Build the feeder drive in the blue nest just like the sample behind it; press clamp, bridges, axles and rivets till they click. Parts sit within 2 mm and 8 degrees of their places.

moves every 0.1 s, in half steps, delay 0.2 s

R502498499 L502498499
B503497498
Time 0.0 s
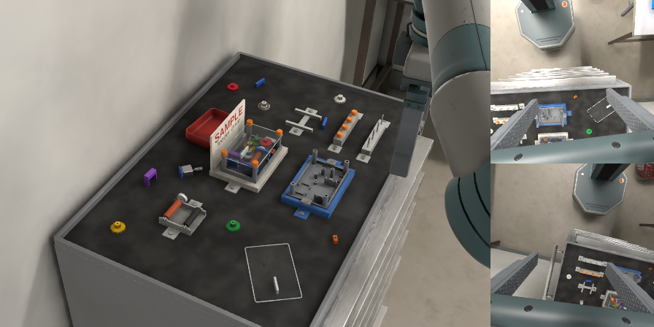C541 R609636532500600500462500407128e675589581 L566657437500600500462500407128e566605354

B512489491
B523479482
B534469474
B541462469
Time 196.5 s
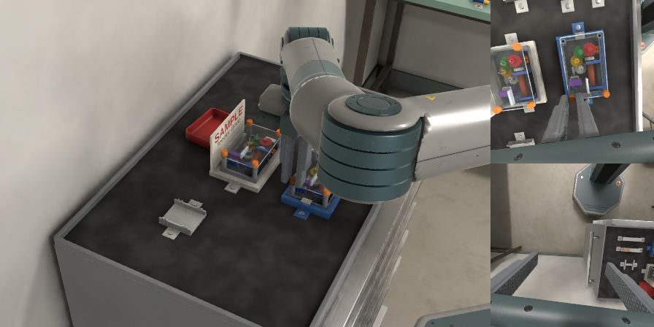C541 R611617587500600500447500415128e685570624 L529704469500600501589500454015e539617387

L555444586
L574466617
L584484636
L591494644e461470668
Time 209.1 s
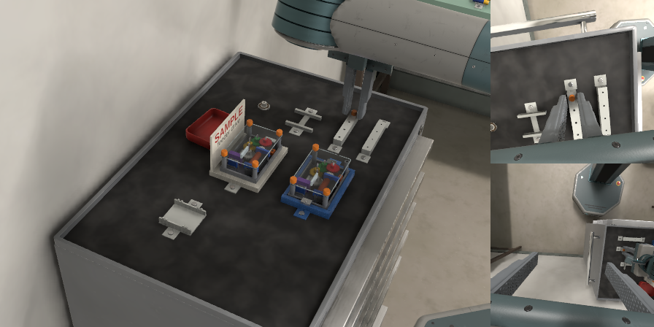C541 R611617587500600500447500415128e685570624 L565713529500600500589500454020e530615458

hold
L503500497500500500480
hold
hold
L500498498
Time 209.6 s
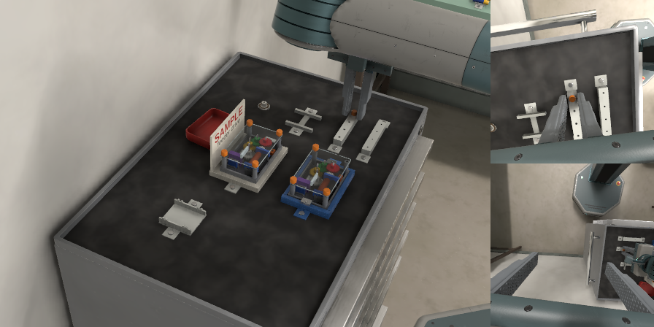C541 R611617587500600500447500415128e685570624 L565713529500600500589500454011e530615458

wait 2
L500476498
L501450496
L498414483e505446472
L494396464e505430448
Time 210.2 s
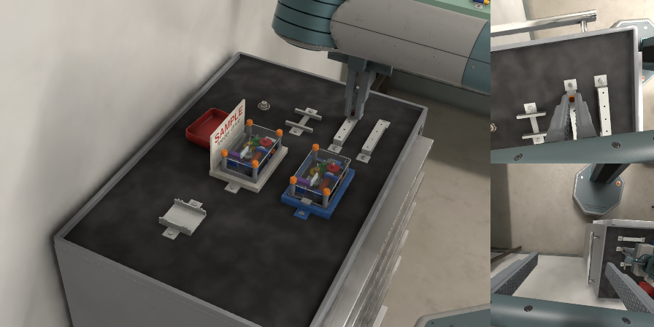C541 R611617587500600500447500415128e685570624 L565712529500600500589500454010e530613457

L486408422
L477438383500500500500
L470468353
L467488340e500504331
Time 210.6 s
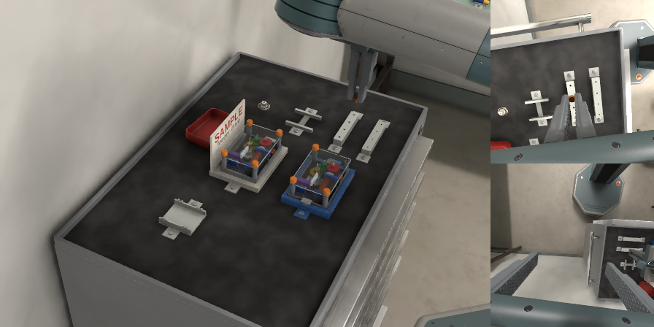C541 R611617587500600500447500415128e685569624 L564697523500600500589500454010e531604445

L467496340e509512327
L471502351e517518337
L479514384e516526374
L486526421e511528420
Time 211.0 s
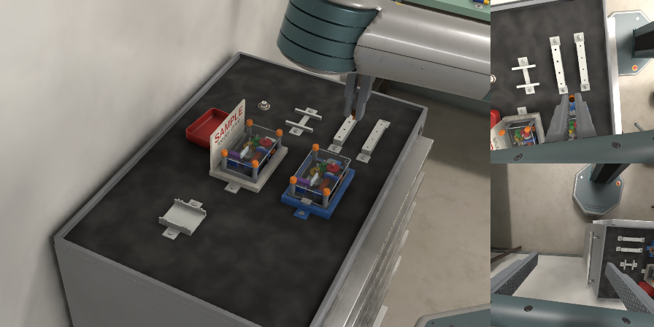C541 R611617587500600500447500415128e685570624 L558695498500600501589501454010e531605417

L492536457
L496534481
L499524494
hold
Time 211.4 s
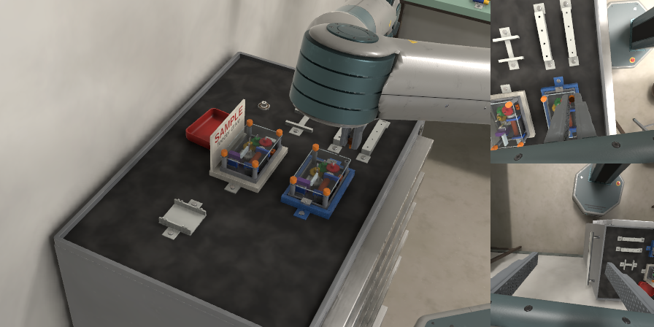C541 R611616587500600500447500415128e685570624 L556699485500600500589500454010e533609406

hold
hold
hold
hold
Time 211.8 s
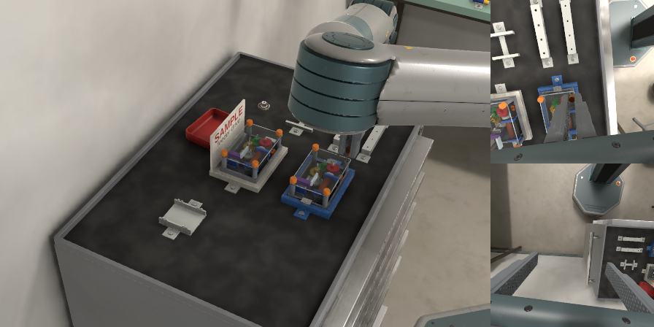C541 R611617587500600500447500415128e685570624 L556701485500600500589500454010e533610406

hold
hold
L501498502
hold
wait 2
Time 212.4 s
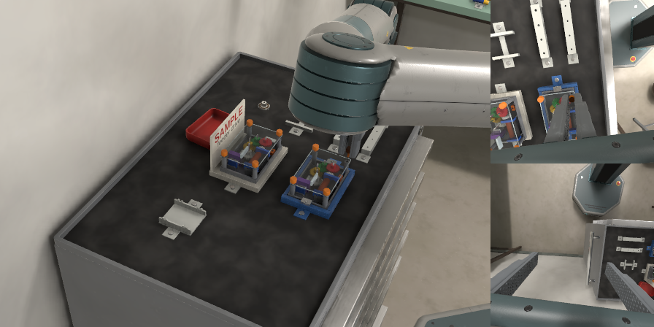C541 R611617587500600500447500415128e685570624 L556701485500600500589500454010e533610407

hold
L502500499
L502502499
L502514499
L502524499
L502530499
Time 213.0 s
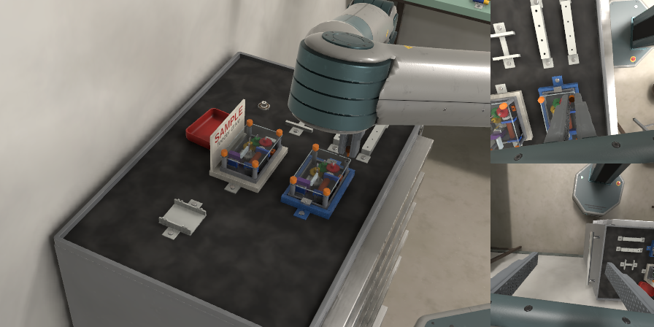C541 R611617587500600500447500415128e685570624 L556702485500600500589500454010e532610407

L502530499
L502526499
L502524499
hold
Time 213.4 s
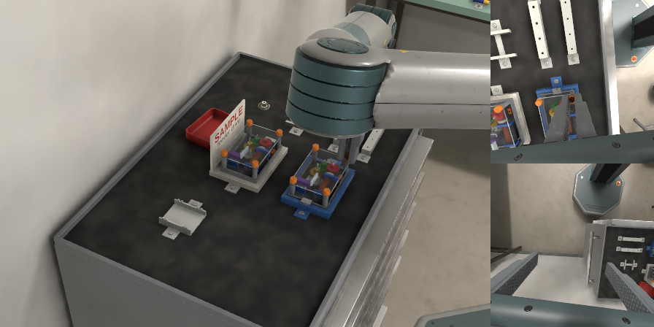C541 R611617587500600500447500415128e685569624 L556706485500600500589500454010e532613408

hold
L502520499
hold
hold
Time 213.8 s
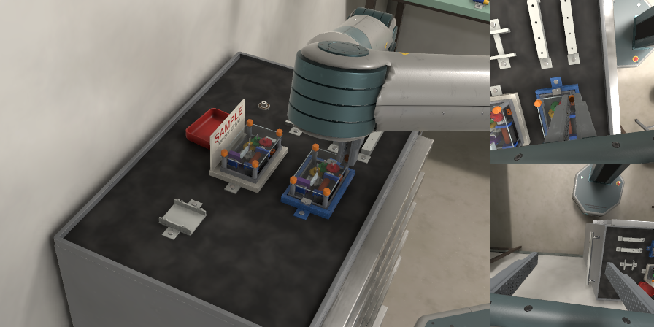C541 R611616587500600500447500415128e685570624 L556707485499600500589501454010e532614407

hold
L502512499
L502504499
L502498499e501494504
L502496499
L502494499
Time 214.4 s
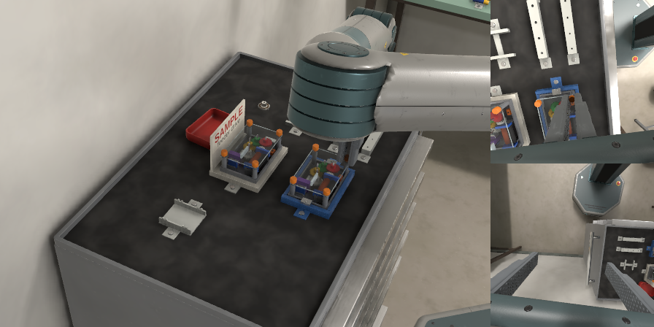C541 R611617587500600500447500415128e685570624 L556707485500600500589500454010e532614407

hold
hold
hold
L502494500500500500510
L502494500500500500505
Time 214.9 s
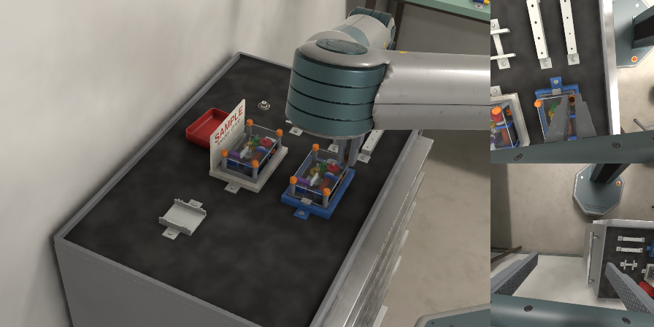C541 R611616587500600500447500415128e685570623 L556707485500600500589500454010e532613407

hold
hold
L502488499
L502468499
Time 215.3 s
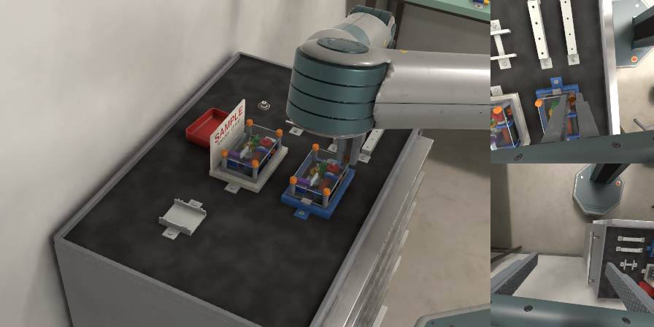C541 R611616587500600500447500415128e685570624 L556706485500600500589500454015e532612407

L498440493
L489416485
L473406469500500500540e526460443
L449410448500500500540e535470424
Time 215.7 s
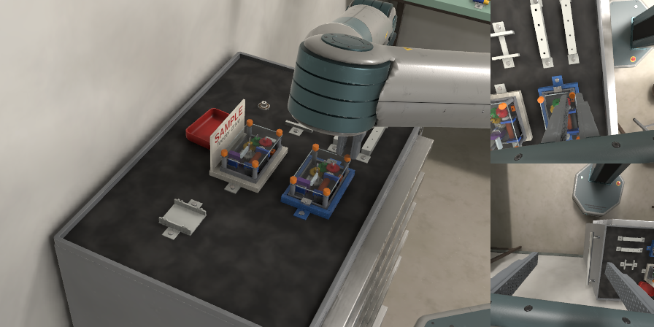C541 R611617587500600500447500415128e685570624 L555699484500600500589500454015e533609405

L432424432500500500540e539488407
L426436424500500500540e541498409
L432450432500500500533e535504424
L447460446e525508447
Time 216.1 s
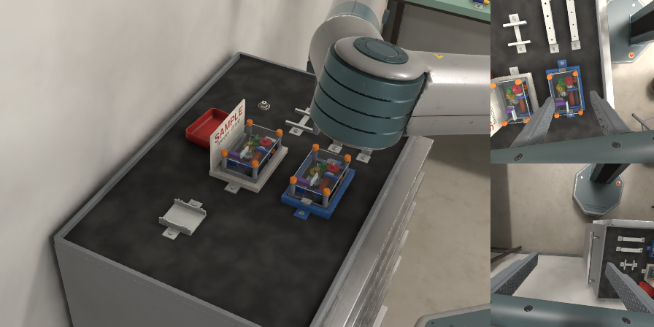C541 R611617587500600500447500415128e685570624 L546686475500600501589500454096e540606391

L465474465e515504471
L482484481498500501500e505506489
hold
hold
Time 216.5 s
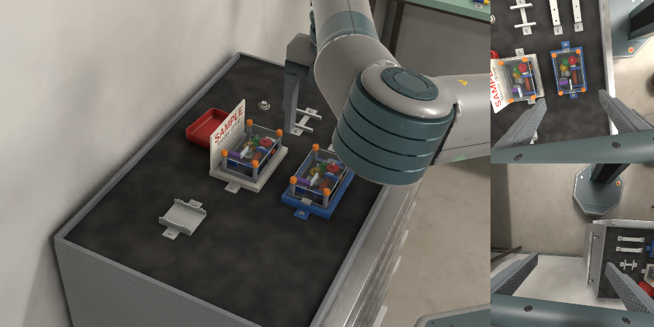C541 R611616587500600500447500415128e685570624 L538681468500600501589500454100e544607383

hold
hold
hold
L504500499
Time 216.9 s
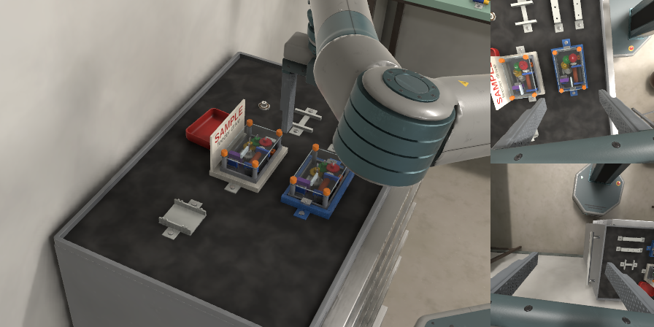C541 R611617587500600500447500415128e685570624 L538680468500600500589500454100e543607383

hold
hold
L504498499
hold
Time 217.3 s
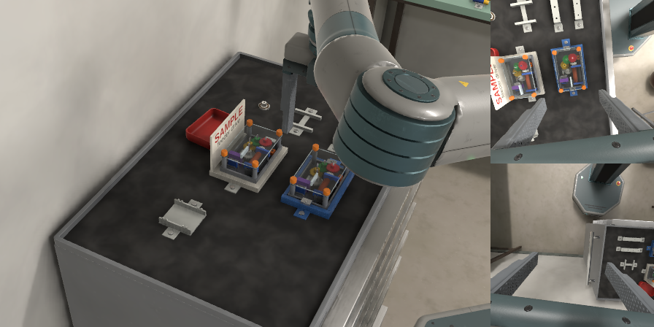C541 R611617587500600500447500415128e685570624 L538680468500600500589500454100e543607383

hold
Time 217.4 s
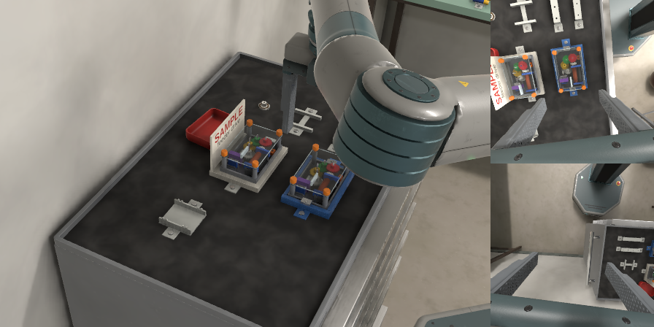C541 R611617587500600500447500415128e685570624 L538680468500600500589500454100e543607383

hold
hold
L502498500
done
